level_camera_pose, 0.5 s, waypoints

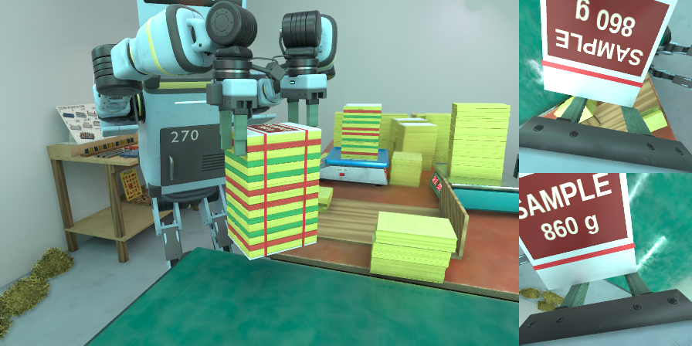R -52 118 604, -3 100 -1, 43 0 -90, 59. L 93 110 721, 2 100 1, -44 0 90, 59. Base. Camera 464, 0 27 96, 100 2 0
R487529401497600499543500410059 L523528430502600501456500590059 B500500500

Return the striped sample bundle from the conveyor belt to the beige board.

R494522404497600499545500411059 L527520432501600501455500589059
